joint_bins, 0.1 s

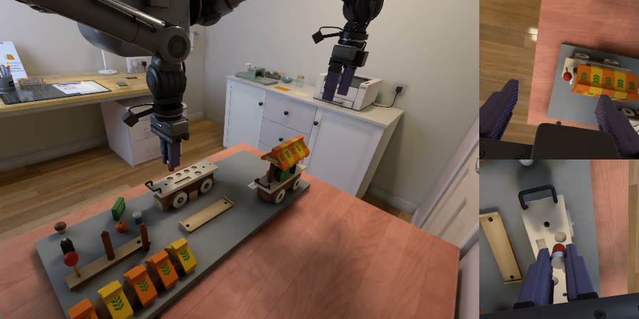R joints 96 35 -114 123 -70 -6 87, 366 -151 146, 0 0 -100, -100 1 0, 19. L joints 120 22 -129 71 -74 34 135, 604 238 331, 0 0 -100, 0 -100 0, 94. Torso joints 624. Base. Camera 839 -454 486, -54 67 -51, 74 66 9

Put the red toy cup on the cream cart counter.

124 113 132 121 127 128 136 0 128 128 128 128 128 128 128 255 128 128 128 128
